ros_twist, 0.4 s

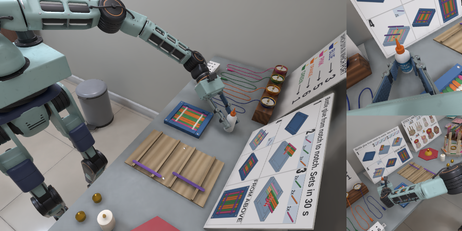R 604 461 48, 84 -28 -46, -31 -95 1, 34. Base. Camera 762 -125 606, -42 58 -69, 79 61 3

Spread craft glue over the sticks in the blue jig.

twist: {linear: {x: 0.001, y: 0.000, z: -0.008}, angular: {x: 0.00, y: 0.00, z: 0.01}}
gripper: {position: 0.029}
cmd_vel: {linear: {x: 0.000, y: 0.000}, angular: {z: 0.000}}
